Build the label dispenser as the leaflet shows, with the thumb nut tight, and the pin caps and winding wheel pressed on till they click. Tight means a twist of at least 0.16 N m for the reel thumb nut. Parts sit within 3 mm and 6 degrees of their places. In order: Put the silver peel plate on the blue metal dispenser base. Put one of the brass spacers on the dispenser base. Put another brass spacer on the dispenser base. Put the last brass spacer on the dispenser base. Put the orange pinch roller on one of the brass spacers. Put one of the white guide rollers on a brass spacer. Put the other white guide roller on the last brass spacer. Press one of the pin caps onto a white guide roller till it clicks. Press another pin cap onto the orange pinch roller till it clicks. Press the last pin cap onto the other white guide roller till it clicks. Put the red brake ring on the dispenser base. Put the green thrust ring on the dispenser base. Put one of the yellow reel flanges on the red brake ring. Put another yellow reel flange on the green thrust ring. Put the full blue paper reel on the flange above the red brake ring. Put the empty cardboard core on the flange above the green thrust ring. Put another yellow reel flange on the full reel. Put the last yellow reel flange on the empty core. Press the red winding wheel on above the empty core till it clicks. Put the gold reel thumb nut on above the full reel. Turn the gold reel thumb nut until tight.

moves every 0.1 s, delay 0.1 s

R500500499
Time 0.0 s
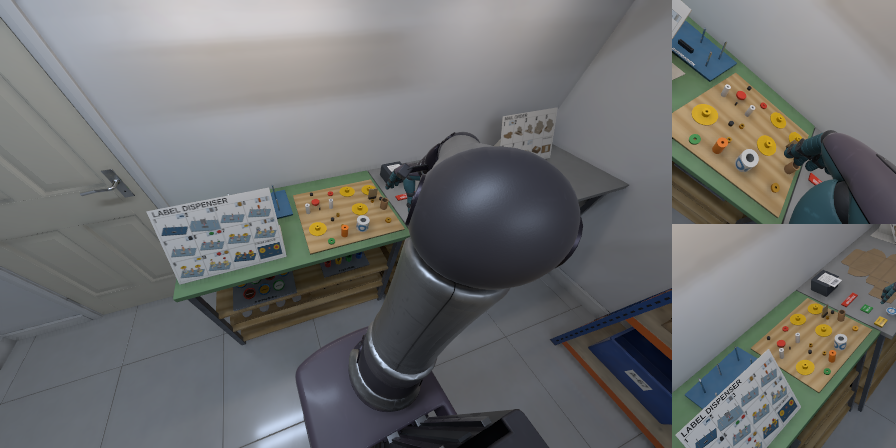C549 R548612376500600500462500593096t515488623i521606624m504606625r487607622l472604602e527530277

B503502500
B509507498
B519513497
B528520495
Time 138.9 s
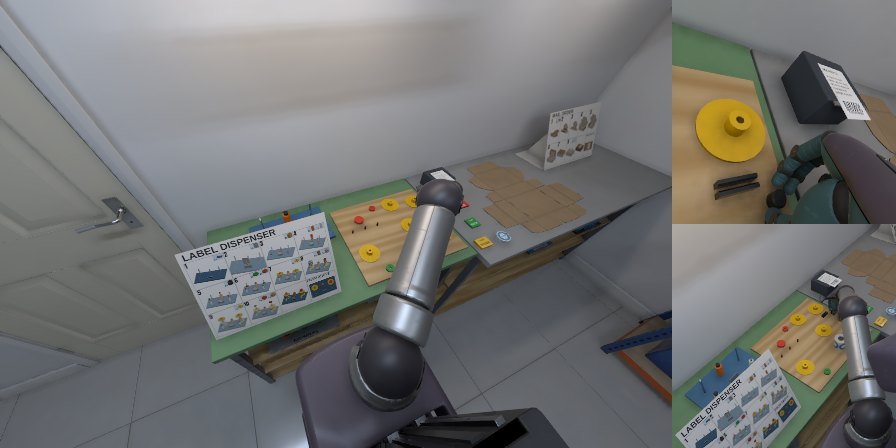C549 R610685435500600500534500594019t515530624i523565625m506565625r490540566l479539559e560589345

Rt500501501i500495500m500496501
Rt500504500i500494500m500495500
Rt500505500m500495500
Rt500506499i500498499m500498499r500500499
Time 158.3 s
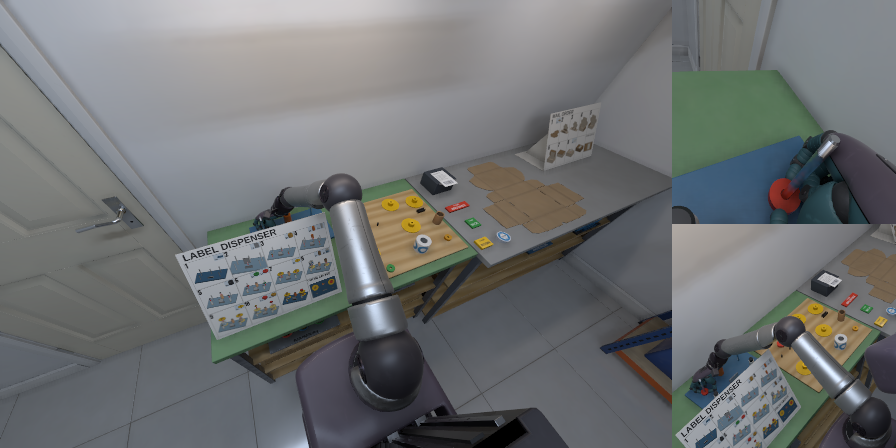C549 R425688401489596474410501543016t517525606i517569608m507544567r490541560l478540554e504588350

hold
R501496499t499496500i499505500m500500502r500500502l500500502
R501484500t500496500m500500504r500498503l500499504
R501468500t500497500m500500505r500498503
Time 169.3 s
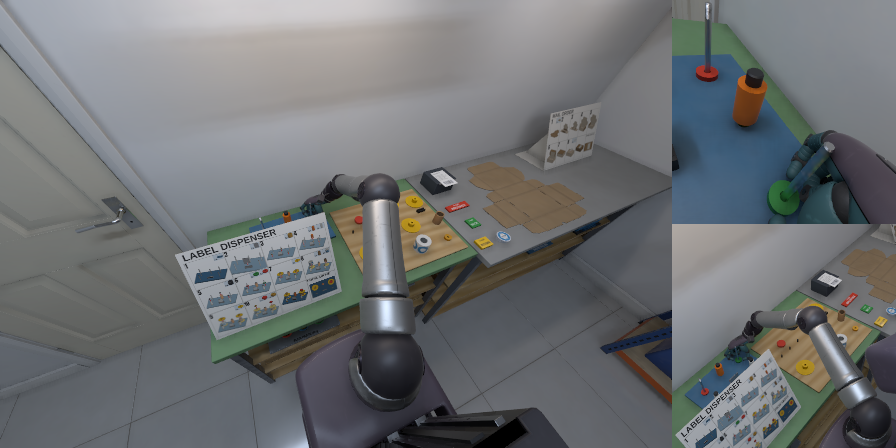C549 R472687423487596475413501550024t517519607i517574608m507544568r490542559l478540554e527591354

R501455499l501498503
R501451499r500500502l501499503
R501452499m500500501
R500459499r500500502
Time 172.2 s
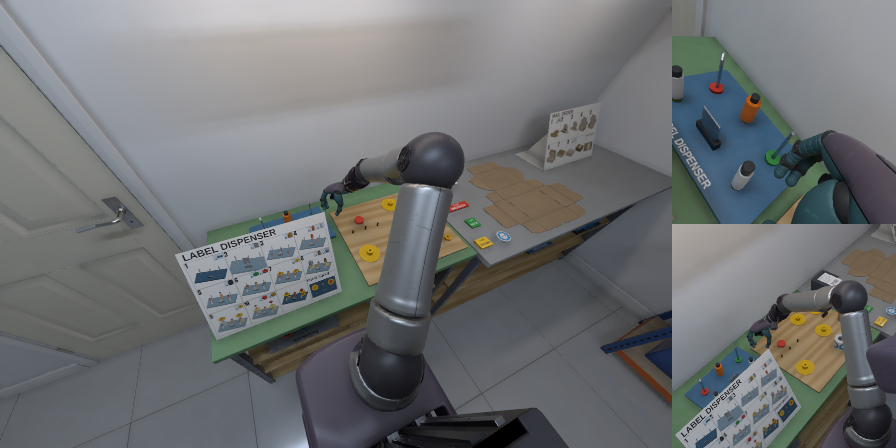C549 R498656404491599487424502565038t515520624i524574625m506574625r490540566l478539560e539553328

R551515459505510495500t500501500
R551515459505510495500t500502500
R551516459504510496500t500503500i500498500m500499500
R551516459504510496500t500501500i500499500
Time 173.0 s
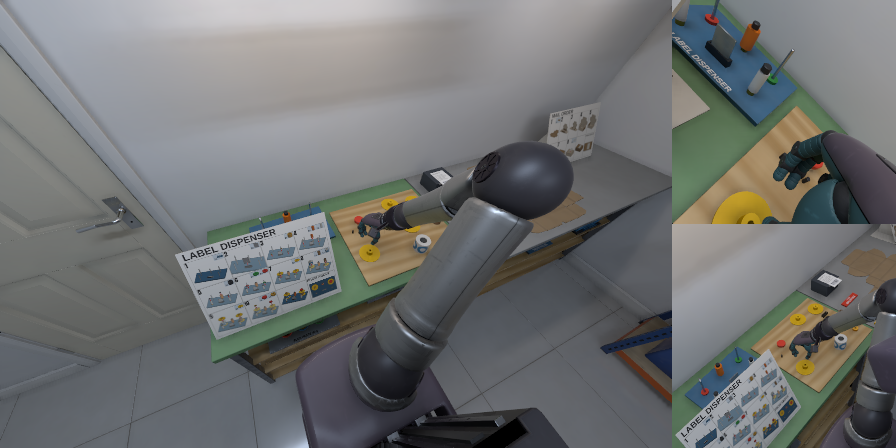C549 R532667379499600499442500581034t515522624i524572625m506571625r490540566l478539560e559545307

hold
hold
hold
R500511499
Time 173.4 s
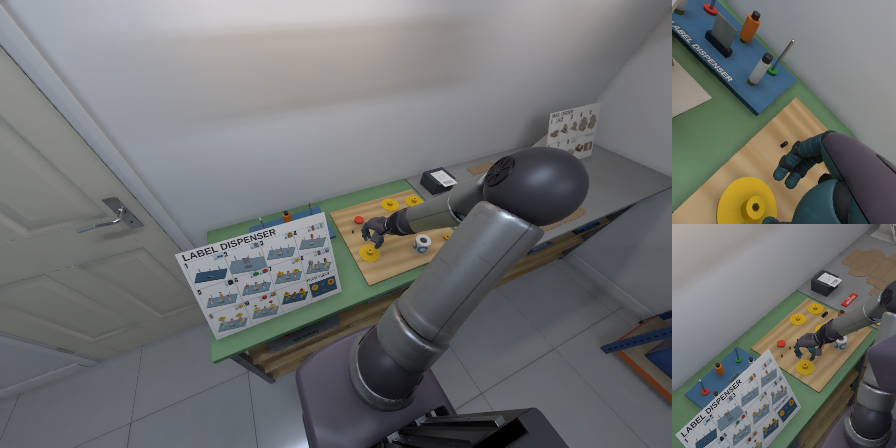C549 R534668377501600500443501582035t515522624i524572625m506572625r490540566l478539560e562546305

R500522500
R500531500500500501500
R500532500t500503500i500497500m500497500
R500528499t500504500i500499500m500498500
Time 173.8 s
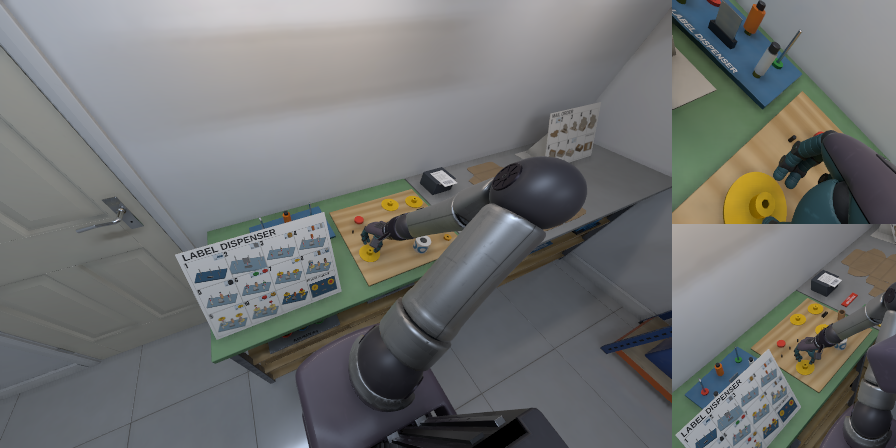C549 R534676377500600499443500582035t515522624i524572625m506572625r490540566l478539560e568551308

R500521499t500502500i500497500m500497500
R500512499t500504499
Rt500499500i500501500m500501500
Rt500499500i500500501m500500501
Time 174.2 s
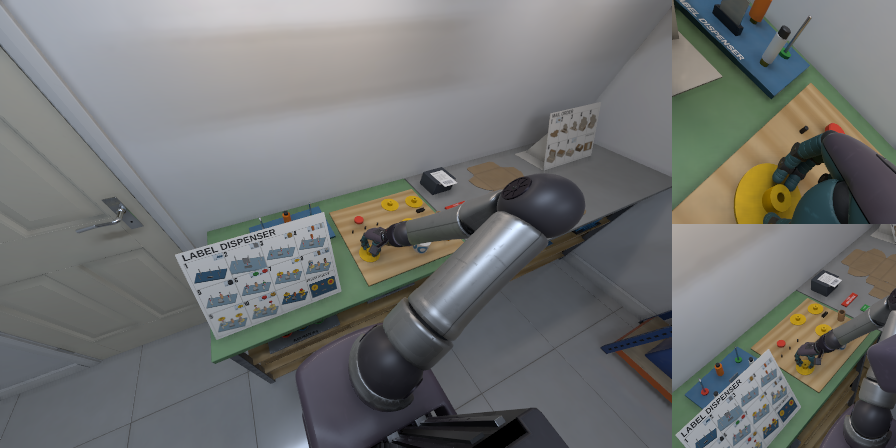C549 R534683377500600500443500582027t515526624i524569625m506569625r490540566l478539560e577560311

Rt500503500i500495500m500495500
Rt500504500i500490500m500490500
Ri500494500m500494500
Rt500500501i500495500m500495500
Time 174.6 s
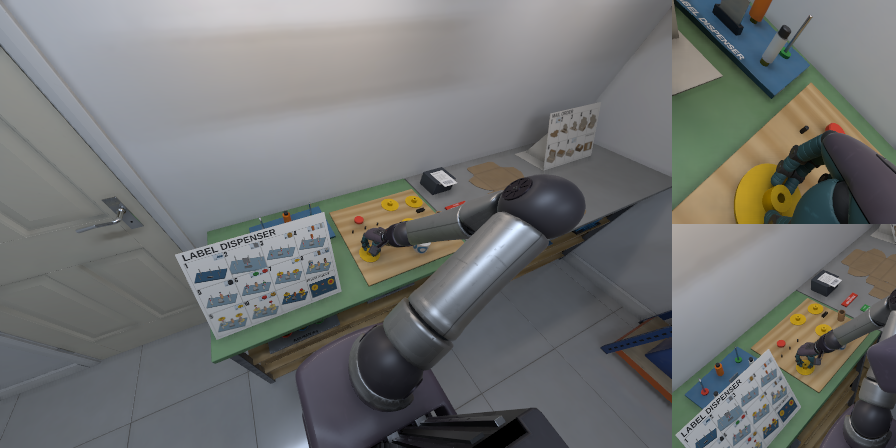C549 R534683377500600500443500582021t515528624i524564626m506564626r490540566l478539560e578561311

Rt500504499i499499499m500499499
Rt501510498i499497499m500497498r500500497l501500498
Rt501514496i499496498m500496497
Ri499495498r500500497l501500497
R500497499t501513497i499493498m500493498r500500497
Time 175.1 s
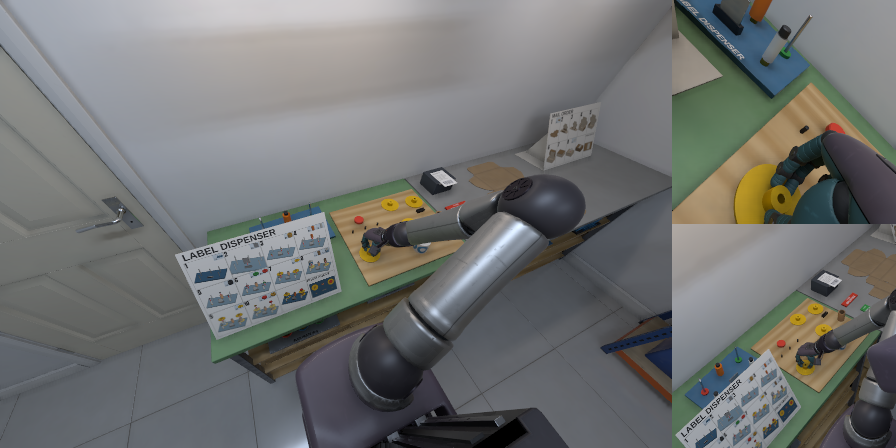C549 R534683377500600500443500582019t515529624i524563626m506563625r490540564l479539558e578561311

R499485501500499500500t501512497l501500498
R497472505r500500497l500500498
R490462518501497500500l500500498e448464502
R482459530500494500500r500501497l500500498e440468509
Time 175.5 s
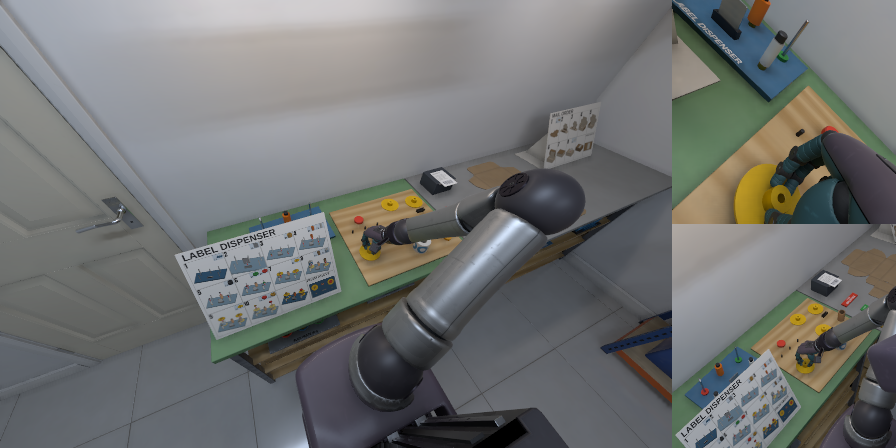C549 R534679378500600500443500582018t515529624i524563625m507563626r490540561l479539555e573556310

R472462540500492500500e442479517
R465468543500491500500m499493497r500501498l500501498e451489520
R459474542500491500500
R455477541500490500500
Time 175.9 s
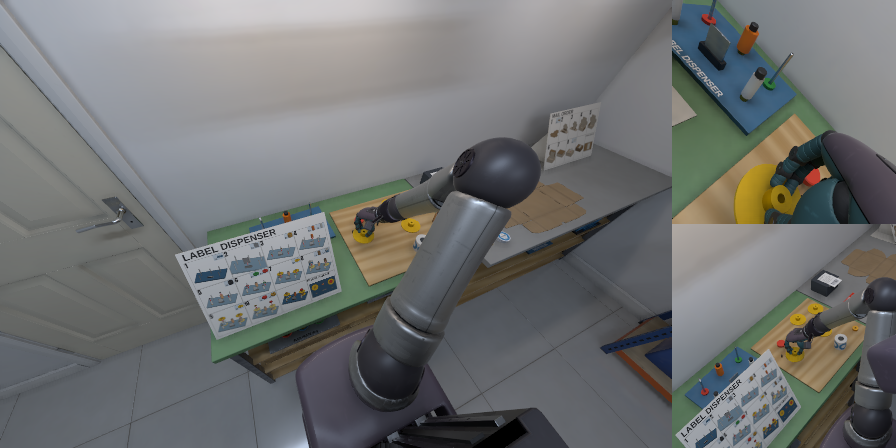C549 R526666390500600500436500577018t515529624i524563625m507563626r490541558l479540553e554548315

R451480537500490500500r500501499l500501499
R448482534501490500500
R445483530501490500500
R443484526501490500500r500501499l500501499
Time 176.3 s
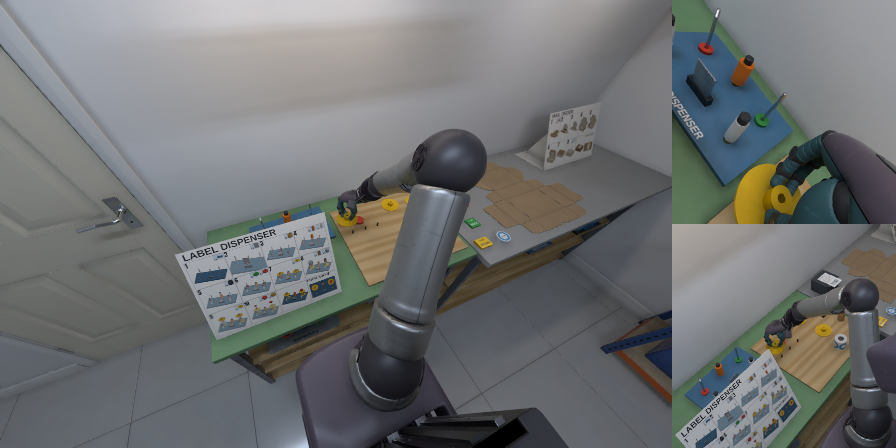C549 R509659404500600499427500569018t515529624i524562625m506563625r490542557l478541552e541549323

R440485522501490500500
R439486518501490500500
R438487514500490500500
R437487510500490500500
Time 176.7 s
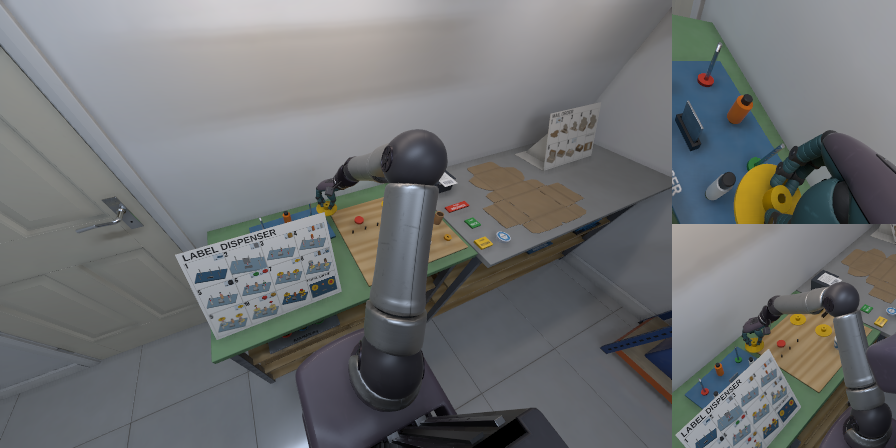C549 R488654413500600500419500559018t515529624i524562625m506563625r490543556l478542551e531552329

R436488505500490500500
R436489500501490501500
R436491495501490501500
R436492491501490501500
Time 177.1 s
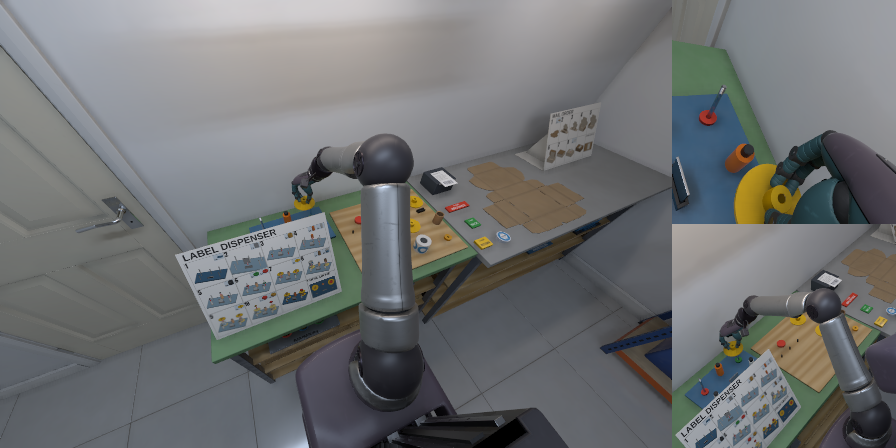C549 R466650415500600500412500548018t515529624i524562625m506563625r490543556l478542551e520556333

R437494486500490500500
R438495482500490500500
R441500476500490500500e469509499
R446504472500490501500e472508498
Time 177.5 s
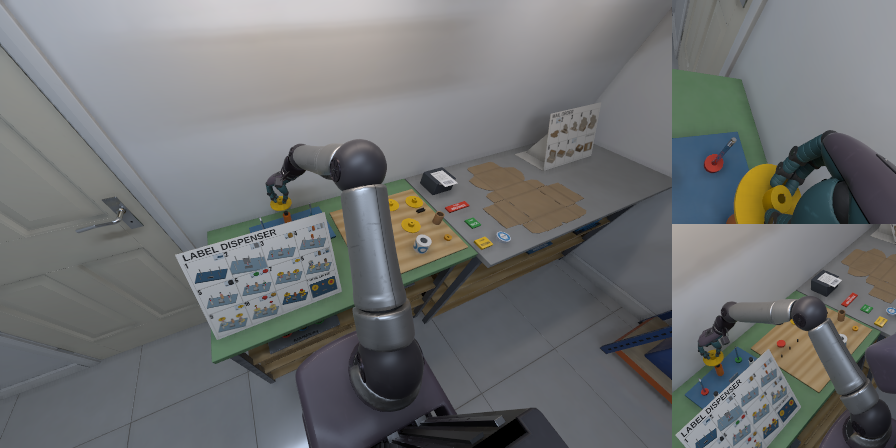C549 R443648411500600500407500537018t515529624i524562625m506563625r490543556l478542551e510560334

R458510474500492501500e478507499
R472513480501494500500e486507501
R486511488e492505502
hold
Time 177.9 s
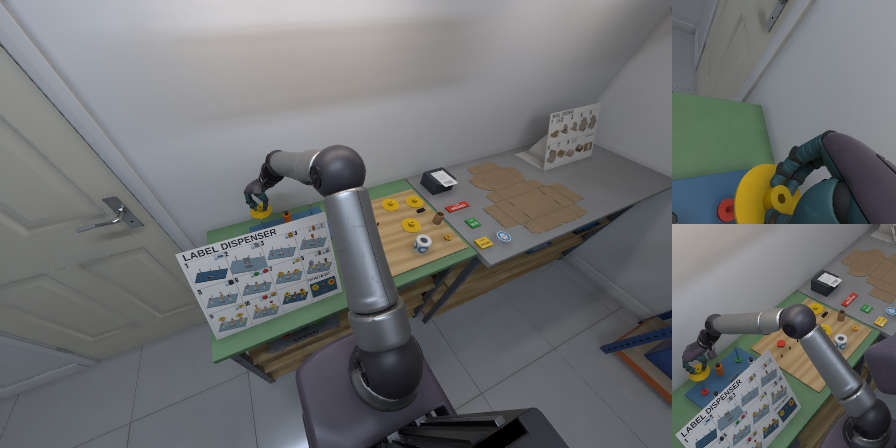C549 R427651403500600500404500527018t515529624i524562625m506563625r490543556l478542551e502562334

R500501497500500501500
hold
hold
R501512500499500500500
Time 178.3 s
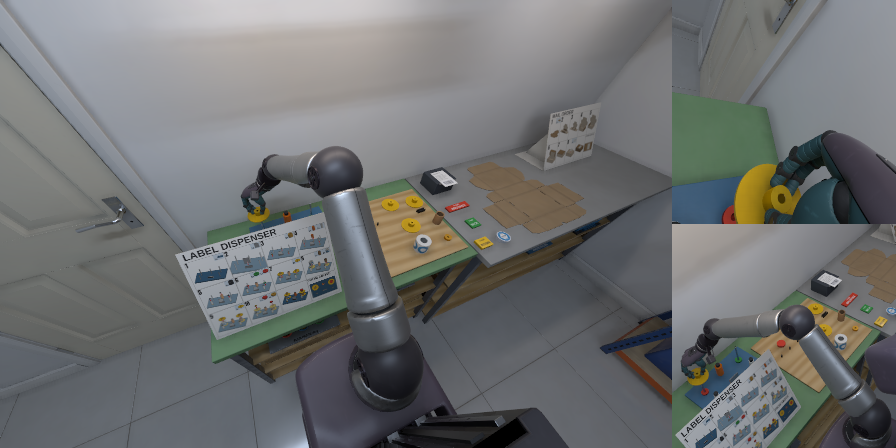C549 R425653401500600500404500526018t515529624i524562625m506563625r490543556l478542551e501562334

R500526500t500513496m500494498
R500539500
R501543500
R502545499
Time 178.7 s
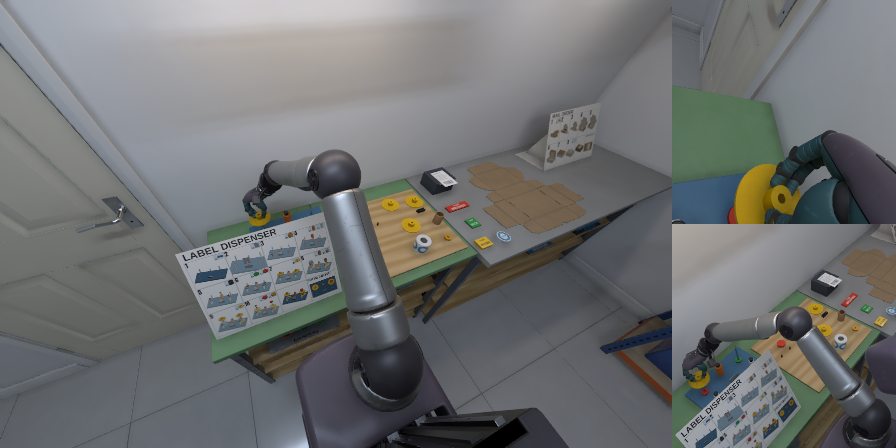C549 R425660402500600499404500526018t515529624i524562625m506563625r490543556l478542551e500566337

R501544499
R501537499
R501528499
R501516499
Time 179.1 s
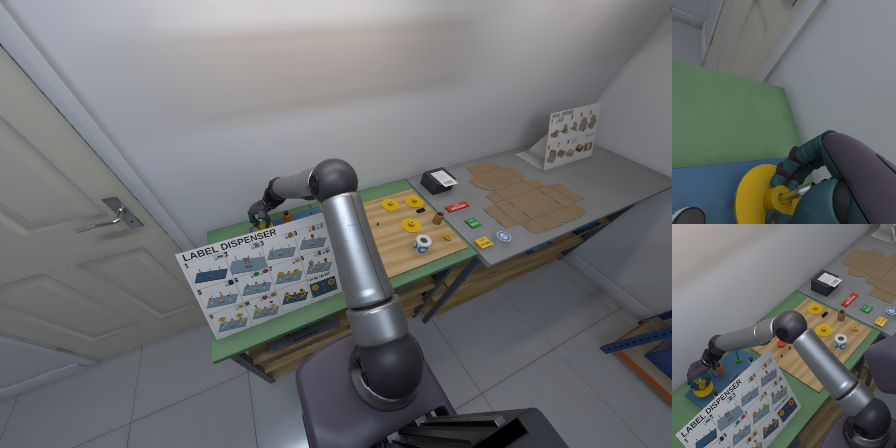C549 R425676401500600499404500526018t515529624i524562625m506563626r490543556l478542551e500574342

hold
hold
hold
hold
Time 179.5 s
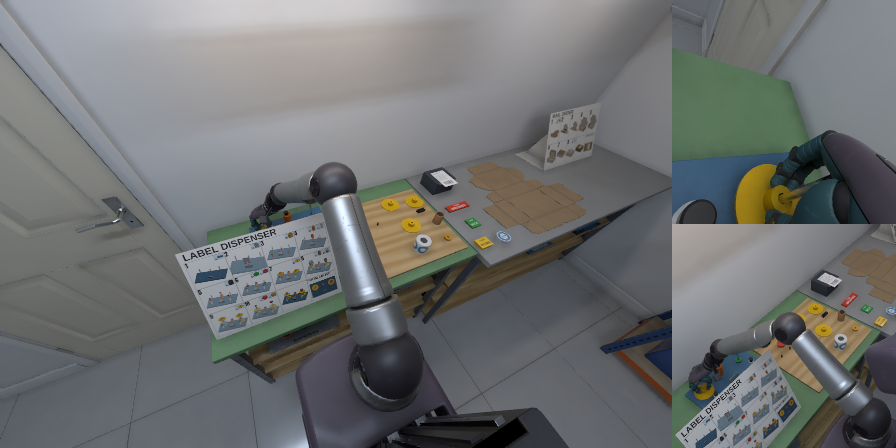C549 R425680401500600499404500526018t515529624i524562625m506563626r490543556l478542551e500577344

hold
hold
R502499499
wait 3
Rt501510498i499495499m500495498
Rt500503499i500498499m500498499
Rt500499500i500501500m500501500
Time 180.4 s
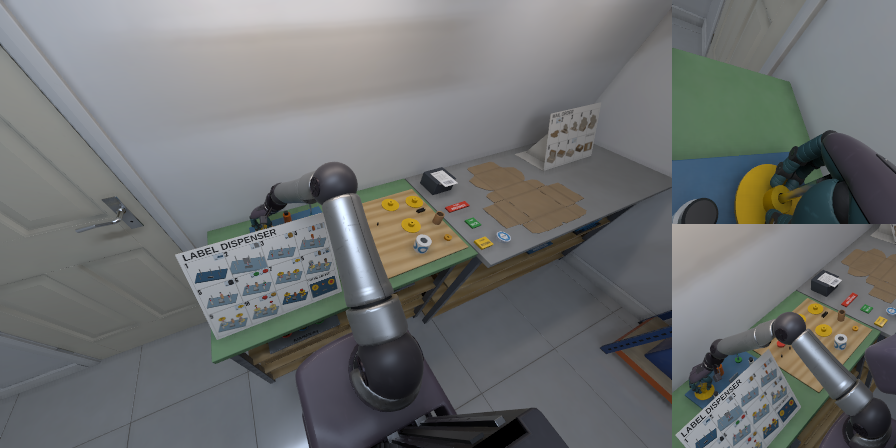C549 R425680401500600499404500526018t515529624i524562625m506563626r490543556l478542551e500576344

Rt500497500i500503500m500503500
Rt500497500i500504500m500504500
hold
Rt500499500i500503500m500503500r500499502l501499502
